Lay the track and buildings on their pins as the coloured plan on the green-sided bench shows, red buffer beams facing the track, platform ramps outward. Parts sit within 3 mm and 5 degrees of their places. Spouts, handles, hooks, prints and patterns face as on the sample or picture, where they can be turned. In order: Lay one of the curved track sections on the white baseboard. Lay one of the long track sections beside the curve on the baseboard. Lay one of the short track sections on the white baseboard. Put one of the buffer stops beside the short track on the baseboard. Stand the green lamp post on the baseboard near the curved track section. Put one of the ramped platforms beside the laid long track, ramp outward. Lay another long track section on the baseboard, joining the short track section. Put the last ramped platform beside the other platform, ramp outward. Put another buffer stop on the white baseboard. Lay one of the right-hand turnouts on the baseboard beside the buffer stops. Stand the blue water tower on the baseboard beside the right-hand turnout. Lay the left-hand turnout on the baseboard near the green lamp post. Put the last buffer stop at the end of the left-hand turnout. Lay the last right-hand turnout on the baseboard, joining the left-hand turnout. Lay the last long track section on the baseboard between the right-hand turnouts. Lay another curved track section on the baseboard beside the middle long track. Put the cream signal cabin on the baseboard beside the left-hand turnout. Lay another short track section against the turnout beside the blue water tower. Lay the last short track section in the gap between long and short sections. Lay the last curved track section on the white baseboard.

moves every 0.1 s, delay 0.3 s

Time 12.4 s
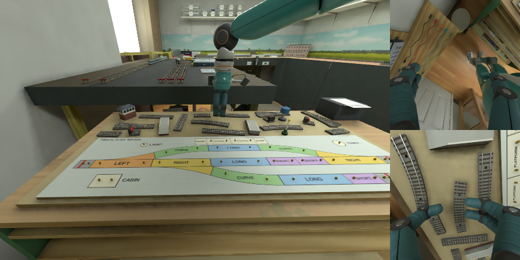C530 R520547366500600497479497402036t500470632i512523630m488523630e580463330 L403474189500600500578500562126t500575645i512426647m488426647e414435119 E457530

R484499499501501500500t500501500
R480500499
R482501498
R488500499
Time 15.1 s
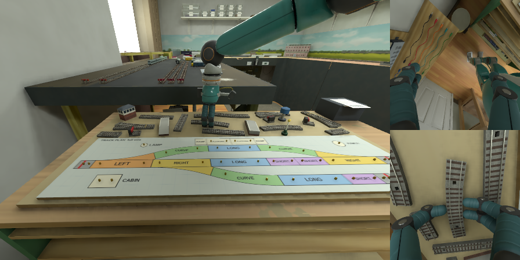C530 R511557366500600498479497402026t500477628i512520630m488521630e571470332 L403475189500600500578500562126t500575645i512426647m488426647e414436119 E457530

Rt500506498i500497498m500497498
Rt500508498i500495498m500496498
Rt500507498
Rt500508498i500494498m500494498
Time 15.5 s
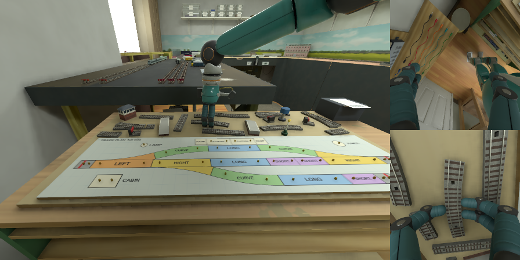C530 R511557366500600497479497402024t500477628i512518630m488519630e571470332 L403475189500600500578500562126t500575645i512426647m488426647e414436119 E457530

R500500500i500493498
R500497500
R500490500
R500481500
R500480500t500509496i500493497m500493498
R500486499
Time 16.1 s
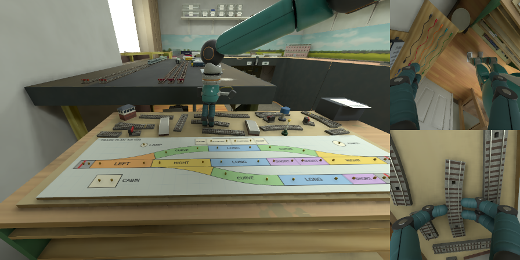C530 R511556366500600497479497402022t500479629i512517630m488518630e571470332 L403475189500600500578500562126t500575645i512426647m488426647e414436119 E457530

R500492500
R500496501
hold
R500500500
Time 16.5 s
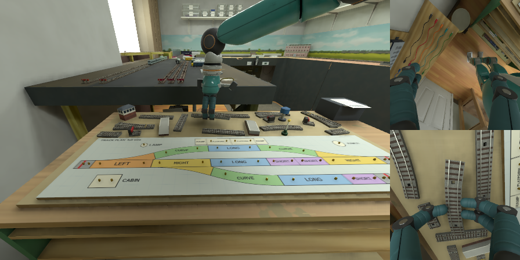C530 R511549366500600497479497402022t500479630i512517630m488517630e572467331 L403474189500600500578500562126t500575645i512426647m488426647e414436119 E457530

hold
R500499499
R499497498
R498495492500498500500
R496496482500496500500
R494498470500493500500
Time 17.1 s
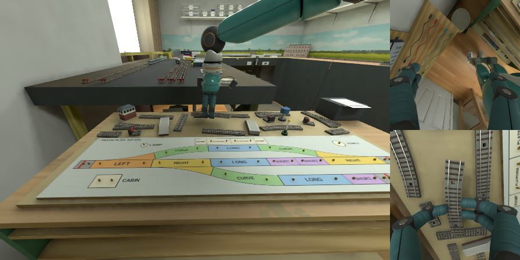C530 R511549366500600497479497402022t500479630i512517630m488517630e573466331 L403475189500600500578500562126t500575645i512426647m488426647e414436119 E457530

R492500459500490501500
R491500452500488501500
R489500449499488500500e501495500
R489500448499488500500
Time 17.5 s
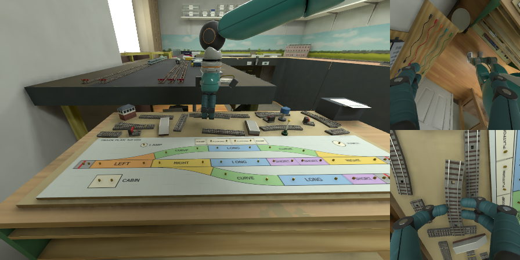C530 R510547358500600497485497401022t500479630i512517630m488517630e575465331 L403475189500600500578500562126t500575645i512426647m488426647e414436118 E457530

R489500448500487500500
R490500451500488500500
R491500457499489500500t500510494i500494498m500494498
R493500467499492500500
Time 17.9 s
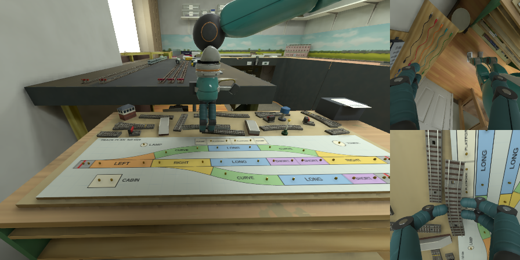C530 R506547337500600498503498400022t500479630i512517630m488517630e576463331 L403474189500600499578500562126t500575645i512426647m488426647e414436119 E457530

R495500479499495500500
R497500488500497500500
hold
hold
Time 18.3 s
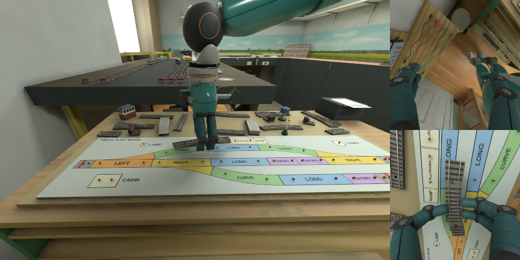C530 R502547318500600498519498402022t500479630i512517630m488518630e572465332 L403474189500600500578500562126t500575645i512426647m488426647e414435119 E457530

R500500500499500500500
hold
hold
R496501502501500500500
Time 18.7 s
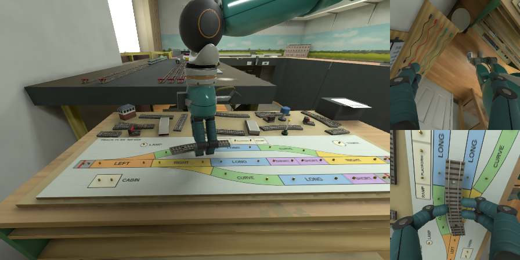C530 R502547315500600498521498402022t500479630i512517631m488518631e571465332 L403474189500600500578500562126t500575645i512426647m488426647e414435119 E457530

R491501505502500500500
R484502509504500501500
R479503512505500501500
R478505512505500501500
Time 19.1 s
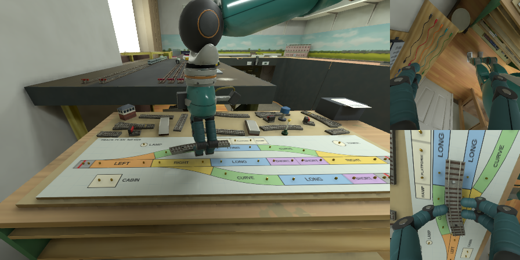C530 R501547316500600498521498402022t500479630i512517631m488518631e571466332 L403474189500600500578500562126t500575645i512426647m488426647e414435119 E457530

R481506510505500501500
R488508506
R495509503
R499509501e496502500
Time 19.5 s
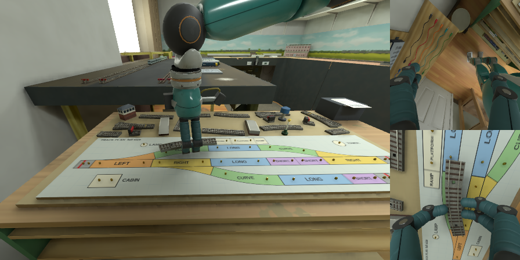C530 R493548320499600504521504402022t500479630i512517631m488518631e564468333 L403474189500600500578500562126t500575645i512426647m488426647e414435119 E457530

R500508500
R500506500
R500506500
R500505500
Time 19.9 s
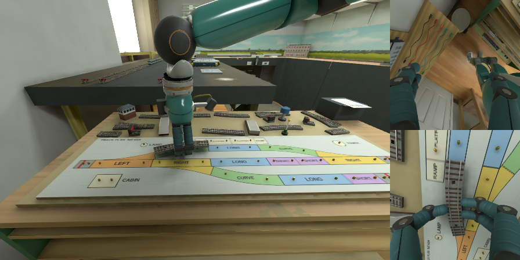C530 R490552322498600506521507402022t500479630i512517631m488518631e560471333 L403474189500600500578500562126t500575645i512426647m488426647e414435119 E457530

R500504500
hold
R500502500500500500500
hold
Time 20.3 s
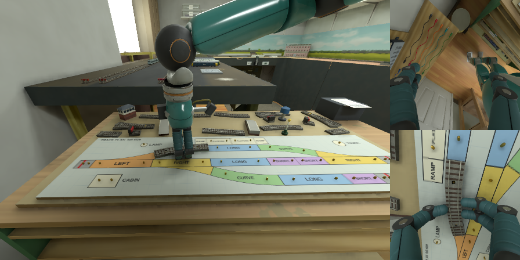C530 R489554322498600507521507403022t500479629i512518631m488518631e560472333 L403474189500600500578500562126t500575645i512426647m488426647e414435119 E457530

hold
Rt500505498i500496499m500497499
Rt500501500i500499500m500499500
Rt500498500i500502500m500501500
Rt500497500i500503500m500503500
Rt500496500i500505500m500505500
Rt500494501i500508500m500508500
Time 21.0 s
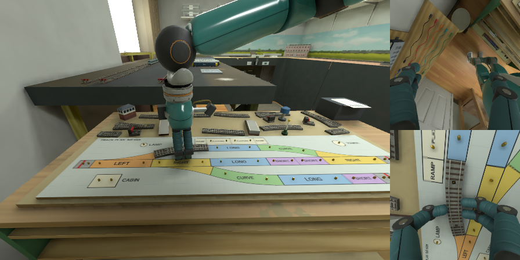C530 R489554322498600507521507403022t500479629i512518631m488518631e560472333 L403474189500600500578500562126t500575645i512426647m488426647e414436119 E457530

R501501499t500496500i500508500m500508500
Rt500498500i500508501m500507501
Rm500505501
Ri500504501m500504501
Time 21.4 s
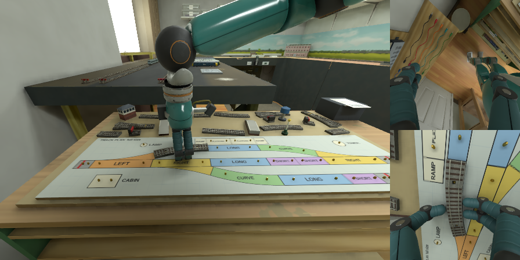C530 R489555322498600507521507403031t500474630i512522630m488522630e560472333 L403474189500600500578500562126t500575645i512426647m488426647e414435119 E457530

R501498500
R501492501
R505486505500502500500i500500501m500500501
R512483510499504500500i500497500m500497500
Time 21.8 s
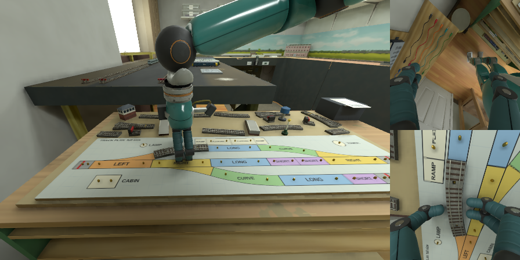C530 R489555322498600507521507403037t500473629i512527630m488527630e560472333 L403474189500600500578500562126t500575645i512426647m488426647e414435119 E457530

R521487518498507500500
R530494527498510499500
R536500532497512499500
R539500535496513500500
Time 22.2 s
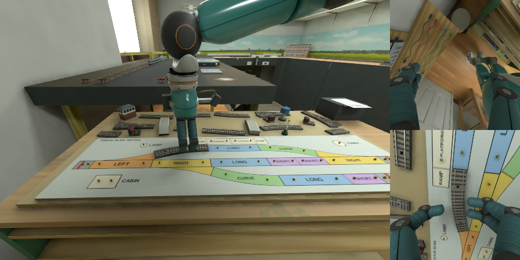C530 R493549325498600506517506402037t500473629i512527631m488527631e563468333 L403474189500600500578500562126t500575645i512426647m488426647e414435119 E457530

R539500534496513500500
R535500530497511499500
R526500524498508500500
R517500516499506500500
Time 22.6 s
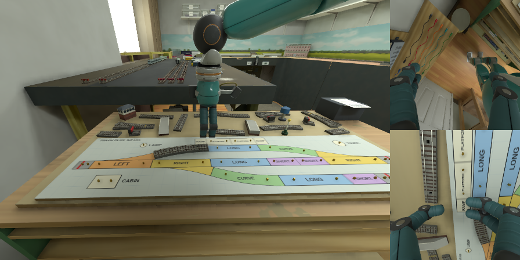C530 R506548337500600502501502400036t500473629i512526631m488526631e577464330 L403474189500600500578500562126t500575645i512426647m488426647e414435119 E457530

R510500508
R504500503
hold
hold
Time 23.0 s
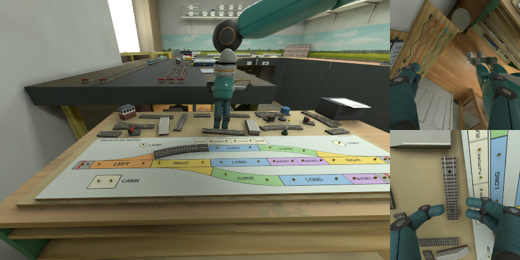C530 R518548348500600498488498401036t500473629i512526631m488526631e584461328 L403474189500600500578500562126t500575645i512426647m488426647e414435119 E457530

R498504500499500500500e497499501
R497509501
R497513502
R498515502
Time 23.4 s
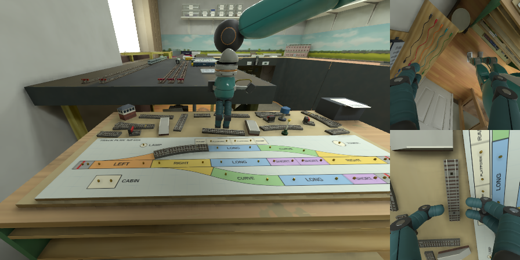C530 R519548348500600498488498401036t500473629i512526631m488526631e585461328 L403474189500600500578500562126t500575645i512426647m488426647e414435119 E457530

R499514501
R500513500
R500510500
R500507500
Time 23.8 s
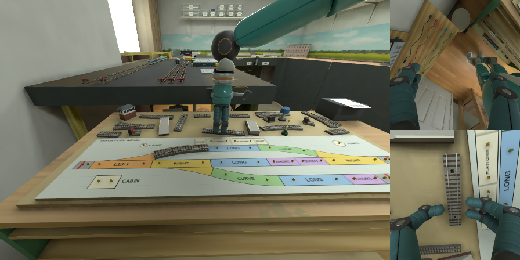C530 R518554349500600497488497401036t500473629i512526631m488526631e582463329 L403475189500600500578500562126t500575645i512426647m488426647e414436119 E457530

hold
hold
hold
Ri500500501m500498500
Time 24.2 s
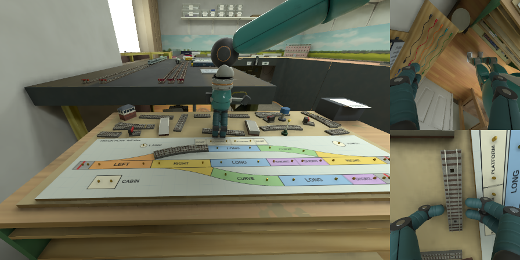C530 R517557349499600497488497401035t500473629i512525630m488526631e581466329 L403475189500600500578500562126t500575645i512426647m488426647e414436119 E457530

Rt500504500i500496501m500495500
R501504500
Rt500504500m500495500
R501504499t500503501i500496501m500495500
Ri500496501m500495500
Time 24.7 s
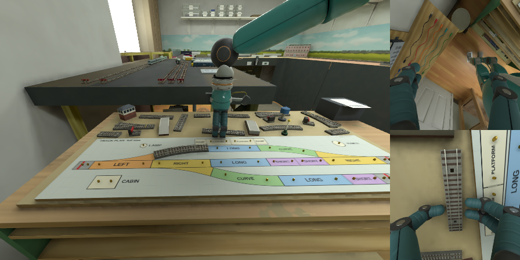C530 R517557349500600497488497401032t500475629i512523630m488523631e581466329 L403475189500600500578500562126t500575645i512426647m488426647e414436119 E457530

Rt500503501i500496501m500495500
Rt500499500i500496500m500495500
Rt500500499i500499500m500499500
Rt500504498i500497498m500497498
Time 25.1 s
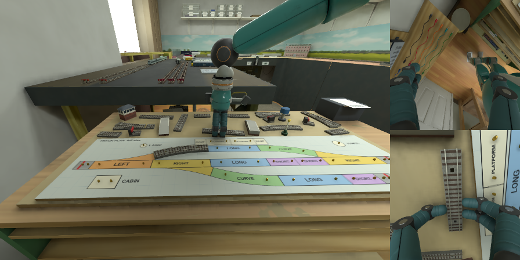C530 R517557349499600497487497401025t500478629i512519630m488519631e581466329 L403475189500600500578500562126t500575645i512426647m488426647e414436119 E457530

Rt500508497i500495498m500495497
Rt500509496i500494497m500493497
Rt500508497i500494498
Rt500506498i500495499m500495499
hold
R501501500t500505498i500496499
R501497500t500502499i500498499m500497499
R501490500
R500481500
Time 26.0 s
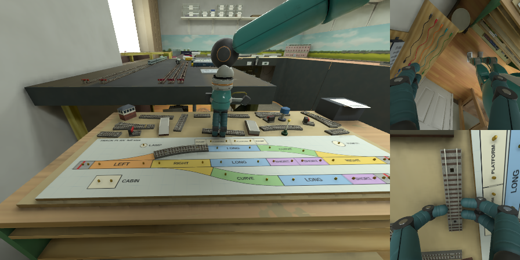C530 R517557349499600497488496401022t500479629i512518630m488518630e581466329 L403475189500600500578500562126t500575645i512426647m488426647e414436119 E457530

R500481500t500504499i500497499m500496499
R500486500i500496499
R500493500
Rt500506497i500495498m500495498
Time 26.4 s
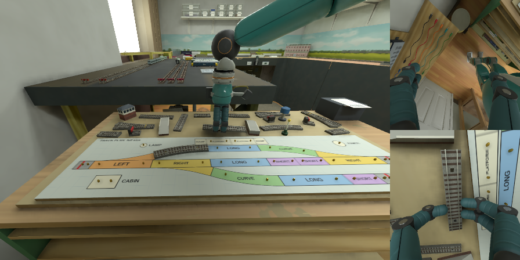C530 R517551349499600497488497401021t500479629i512517630m488517630e582463329 L403474189500600500578500562126t500575645i512426647m488426647e414435118 E457530

R500500500m500494498
Rt500507497i500494498
hold
Rt500508496i500493497m500493497
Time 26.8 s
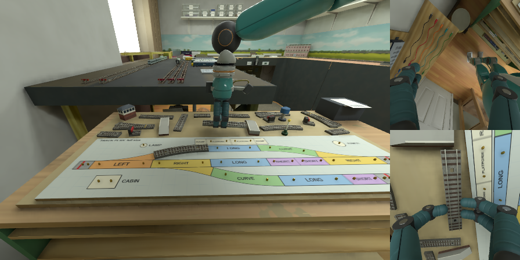C530 R518549349500600497488497401021t500479630i512517630m488517631e583462328 L403474189500600500578500562126t500575645i512426647m488426647e414436118 E457530

hold
Rt500510495i500492496m500492496
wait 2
R501499498t500511495i500491496m500491496
R501497496
R503496490500497500500
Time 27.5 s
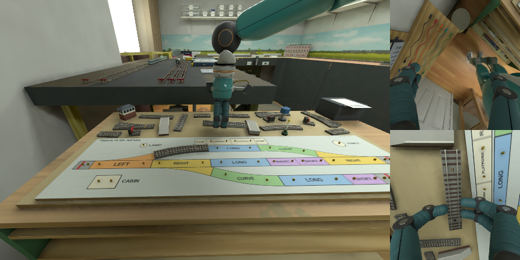C530 R518549349500600497488497401021t500479630i512517631m488517631e583462328 L403474189500600500578500562126t500575645i512426647m488426647e414436119 E457530

R504497482500494500500
R505499475500493500500
R506500473500493500500
R505500479500494500500
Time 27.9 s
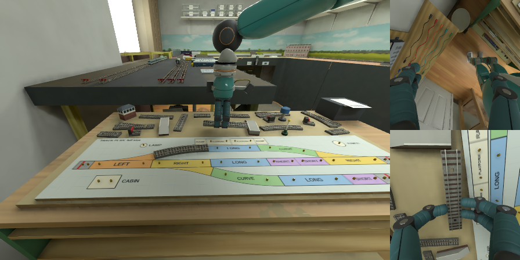C530 R518548347500600497489497401021t500480630i512517631m488517631e584461328 L403474189500600500578500562126t500575645i512426647m488426647e414436119 E457530

R503500486500496500500
R501500493
R500500498499499499500
R500500500
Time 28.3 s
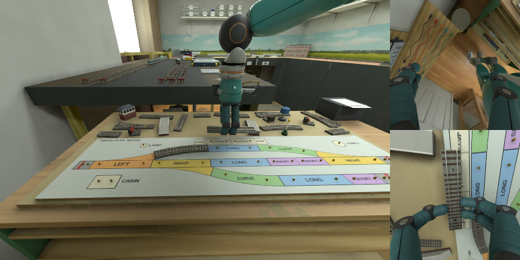C530 R521548337500600498499498400021t500480630i512517631m488517631e588459326 L403474189500600500578500562126t500575645i512426647m488426647e414436119 E457530

R500500500500500500500
hold
hold
R500500495499500500500
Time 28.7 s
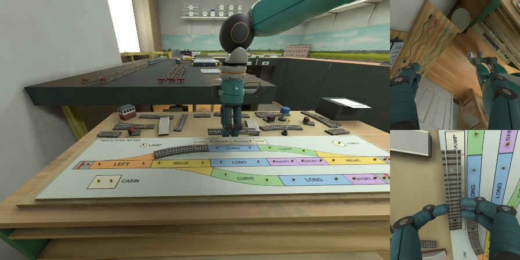C530 R521548335501600497501497400021t500480630i512517631m488517631e588459326 L403474189500600500578500562126t500575645i512426647m488426647e414436119 E457530

R499501489497500500500
R499502481495499500500
R499504477494499500500
R499506481495499500500
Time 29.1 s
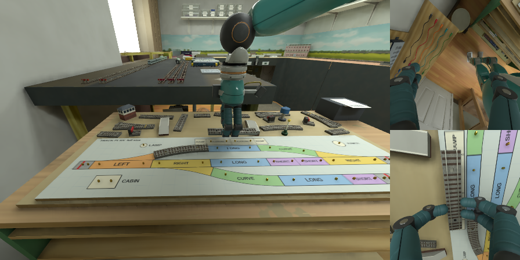C530 R521548334500600497501497400021t500480630i512517631m488517631e588459326 L403474189500600500578500562126t500575645i512426647m488426647e414436119 E457530

R500507489497499500500e498501501
R500508495e496501502
R500508498
R500508499
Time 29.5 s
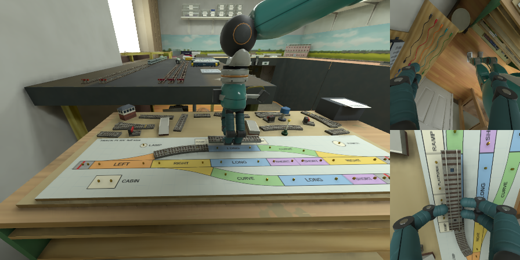C530 R521549326501599490502490401021t500480630i512517631m488517631e588460326 L403474189500600500578500562126t500575645i512426647m488426647e414436119 E457530

R499505501
R500506500
R499505500
R499503500
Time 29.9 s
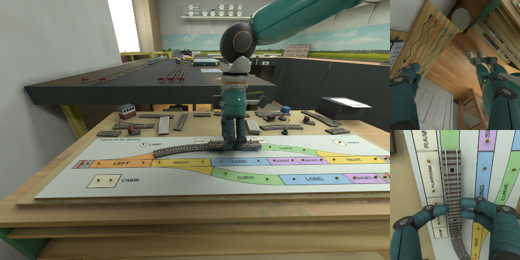C530 R521552324501599489503489401021t500480630i512517631m488517631e587460327 L403474189500600500578500562126t500575645i512426647m488426647e414435119 E457530

hold
hold
Rt500505498i500495498m500495498
Rt500500501i500499500m500499500
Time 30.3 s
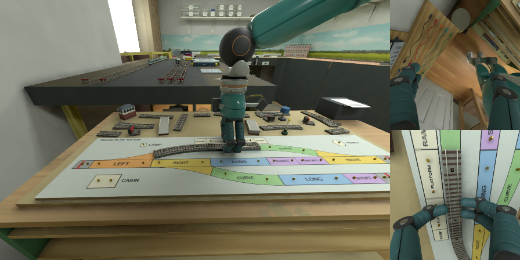C530 R521554325501599489503489401021t500480630i512517631m488517632e587461327 L403474189500600500578500562126t500575645i512426647m488426647e414435119 E457530

Rt500498500i500502500m500502500
Rt500497500i500503500m500503500
Rt500495500i500505500m500505500
Rt500491502i500508500m500508500
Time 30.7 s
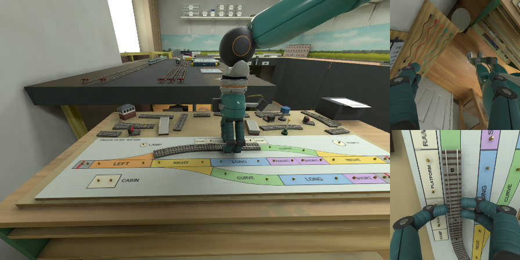C530 R521554325501599489503489401021t500480630i512517632m488517632e587461327 L403474189500600500578500562126t500575645i512426647m488426647e414435119 E457530

Ri500506499m500506499
Rt500492501
hold
R502502502
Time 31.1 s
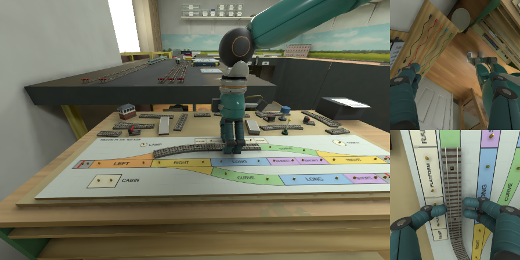C530 R520554324500599489503489401028t500477629i512522632m488522632e587461327 L403474189500600500578500562126t500575645i512426647m488426647e414435119 E457530

Rt500496500
hold
R502498502t500497501
R502493502
R500488507t500499502
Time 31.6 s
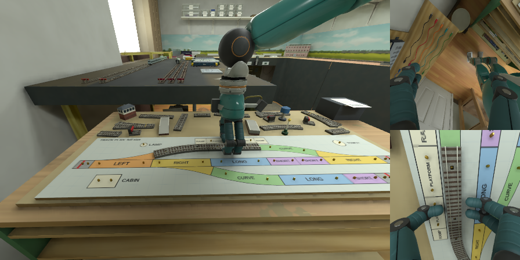C530 R520554324500599489503489401037t500472629i512526631m488526631e586462327 L403474189500600500578500562126t500575645i512426647m488426647e414435119 E457530

R497485514t500500501
R493489524501500500500t500504500
R490495535502500500500
R488499544502500500500
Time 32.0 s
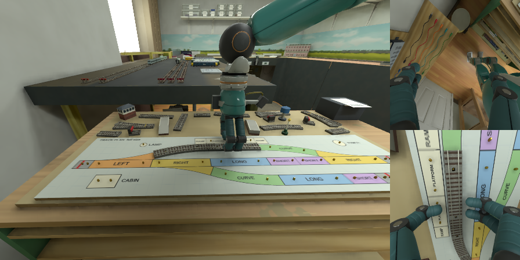C530 R520551326501599489503489401040t500469630i512526631m488526631e587460327 L403474189500600500578500562126t500575645i512426647m488426647e414435119 E457530

R487500548502500500500
R487500549502500500500
R487500550503500500500e475508507
R487501551
